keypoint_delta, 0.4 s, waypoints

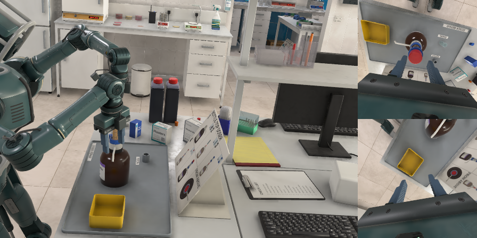R -155 599 1164, 5 99 15, 60 -15 79, 57. L -177 586 1413, 0 100 1, -2 -1 100, 53. Base. Camera 891, 3 39 92, 100 -9 0

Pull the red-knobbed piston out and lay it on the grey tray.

R591486561483492466493515460 L500500500500499500500499500
